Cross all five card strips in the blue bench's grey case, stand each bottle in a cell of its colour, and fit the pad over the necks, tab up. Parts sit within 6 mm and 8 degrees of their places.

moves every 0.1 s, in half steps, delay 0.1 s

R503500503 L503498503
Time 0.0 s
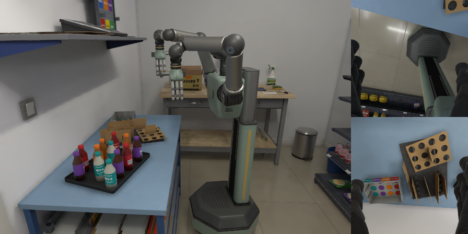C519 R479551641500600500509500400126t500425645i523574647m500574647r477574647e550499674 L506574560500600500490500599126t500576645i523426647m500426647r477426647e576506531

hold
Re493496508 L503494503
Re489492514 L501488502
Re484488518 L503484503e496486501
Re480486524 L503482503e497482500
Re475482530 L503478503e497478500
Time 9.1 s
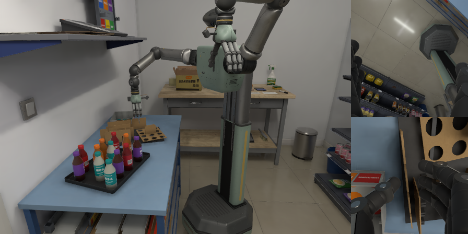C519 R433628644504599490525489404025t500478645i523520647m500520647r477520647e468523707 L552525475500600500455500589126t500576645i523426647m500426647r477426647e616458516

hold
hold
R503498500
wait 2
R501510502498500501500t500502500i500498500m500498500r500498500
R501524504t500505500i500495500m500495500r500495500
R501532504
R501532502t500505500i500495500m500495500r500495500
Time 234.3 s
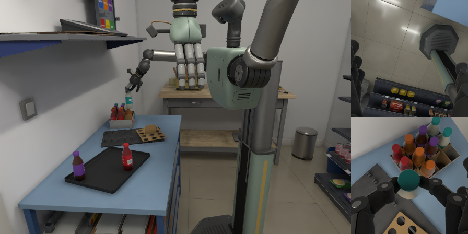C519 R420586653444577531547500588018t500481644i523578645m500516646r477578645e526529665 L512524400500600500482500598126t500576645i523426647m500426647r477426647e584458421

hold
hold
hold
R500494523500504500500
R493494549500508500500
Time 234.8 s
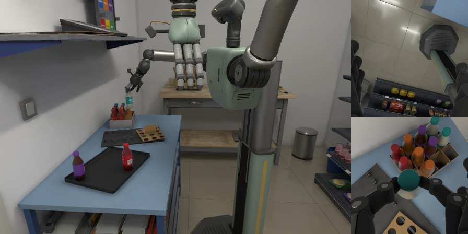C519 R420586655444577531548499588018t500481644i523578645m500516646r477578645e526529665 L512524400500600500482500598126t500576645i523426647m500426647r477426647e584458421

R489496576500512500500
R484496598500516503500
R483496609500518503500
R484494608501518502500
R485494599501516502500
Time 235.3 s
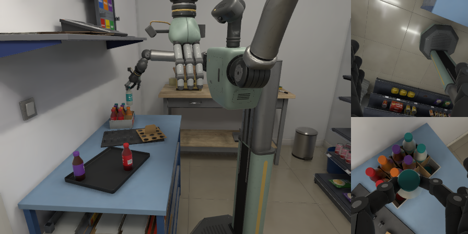C519 R415586682449577539561500580018t500481644i523578645m500516646r477578645e525529664 L512524400500600500482500598126t500576645i523426647m500426647r477426647e584458421

R485496589501516502500
R489506573501514502500
R491522556501510502500
R495544532501506502500
R500558513
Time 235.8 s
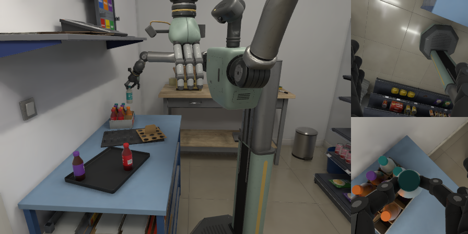C519 R411592701453576545569500572018t500481644i523578645m500516646r477578645e519530661 L512524400500600500482500598126t500576645i523426647m500426647r477426647e584458421

R504554502
R504540499
R503518495
hold
hold
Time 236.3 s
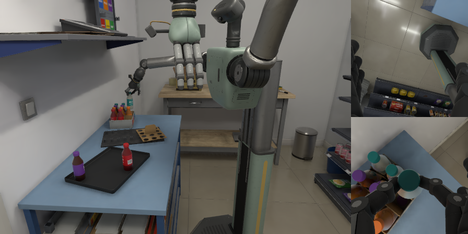C519 R411602702453576545569500572018t500481644i523578645m500516646r477578645e519533661 L512524400500600500482500598126t500576645i523426647m500426647r477426647e584458421

R504494499
hold
R504500505
R505504509e492496496
R505512506
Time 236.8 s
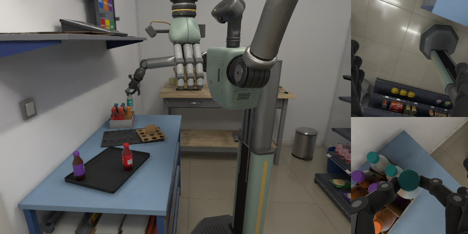C519 R411604703453576545569500572018t500481644i523578645m500516646r477578645e518532661 L512524400500600500482500598126t500576645i523426647m500426647r477426647e584458421

R504514502
R504526499
R502532496
R502546493
R501556492
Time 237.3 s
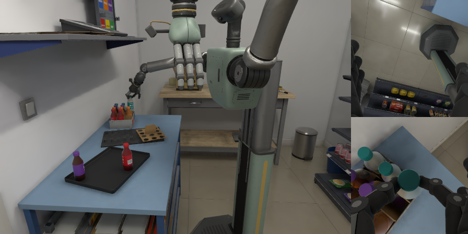C519 R411613703453576545569500572018t500481644i523578645m500516646r477578645e517535660 L512524400500600500482500598126t500576645i523426647m500426647r477426647e584458421

R501558492
R501550492498500501500
R503534495
R503518497
R503504497
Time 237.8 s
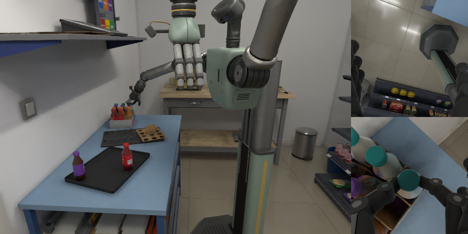C519 R410626703453576545569500573018t500481644i523578645m500516646r477578645e513539657 L512524400500600500482500598126t500576645i523426647m500426647r477426647e584458421

hold
hold
hold
Rt500512496m500481493
Rt500504499m500493498
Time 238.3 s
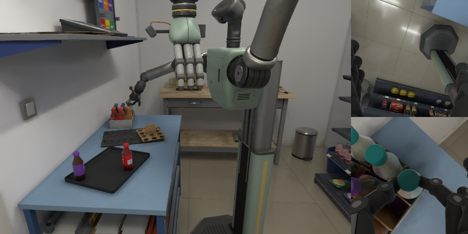C519 R411626702453576545569500573020t500480645i523578645m500517646r477578645e513539657 L512524400500600500482500598126t500576645i523426647m500426647r477426647e584458421

Rt500499500m500501500
hold
Rt500499500m500501500
R503492500
R503472500t500498500m500503500
R503450497t500493500i500508496m500508500r500508496
R501436489t500488499i500514492m500512499r500514492
R501436479t500484499i500514492m500512500r500514492
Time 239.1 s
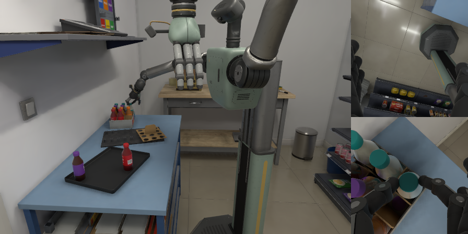C519 R411619702453576545569500572030t500475645i523581644m500522647r477581644e516536659 L512524400500600500482500598126t500576645i523426647m500426647r477426647e584458421

R498456453502494499500t500491500i500513491r500513491
R494480425502486499500t500497500i500510493r500512492
R489492401500482500500i500508494r500510493
R490496382500480500500r500507494
R491496374500478500500i500504497
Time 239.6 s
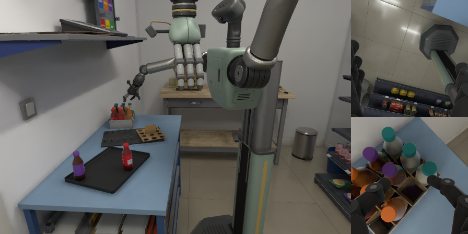C519 R409612683448576540561500579050t500465645i523598633m500532647r477600631e518534661 L512524400500600500482500598126t500576645i523426647m500426647r477426647e584458421

R490498377500478500500i500503498r500502498e482492491
R489498375500480500500
R487496372500480500500i500502499
R488498374500478500500
R489498375500478500500
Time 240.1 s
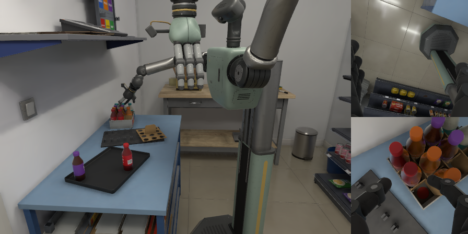C519 R405612648442576529544500590049t500465645i523602629m500532647r477603629e512534657 L512524400500600500482500598126t500576645i523426647m500426647r477426647e584458421

R492498378500480500500
R489498375500480500500
R489498375499480498500
R489498378500480500500e449498456
R489498378500480500500e448498452
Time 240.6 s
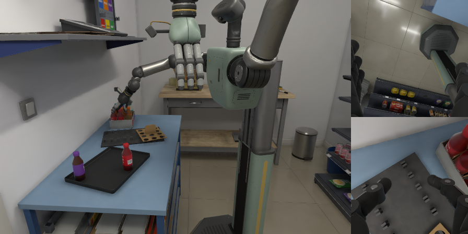C519 R402612613437576517525499597049t500465645i523602629m500532647r477603629e500534648 L512524400500600500482500598126t500576645i523426647m500426647r477426647e584458421

R488496376500478500500e447498450
R489498372500478500500
R490498377500480500500
R489498378498480501500
R488498376498480501500
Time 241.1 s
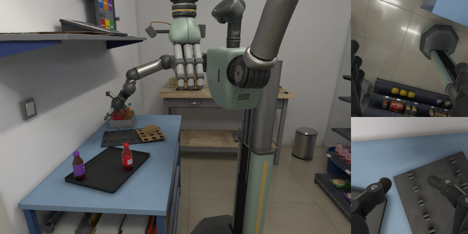C519 R398612578435576505506499600049t500465645i523602629m500532647r477603629e486535632 L512524399500600500482500598126t500576645i523426647m500426647r477426647e585458421

R489498378499480498500
R489498378500478500500
R489498375500478500500
R489498375500480500500
R489496378500480500500
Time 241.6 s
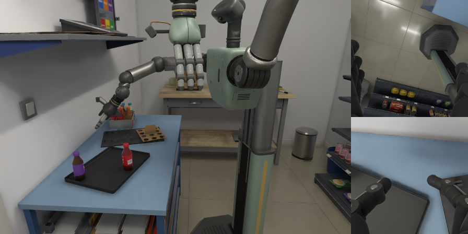C519 R394612543436576492486499599049t500465645i523602629m500532647r477603629e476536610 L512525399500600500482500598126t500576645i523426647m500426647r477426647e585458421

R489496378498478501500
R489498378498478501500
R490498379500480500500
R491498384500480500500
R490500392498480501500
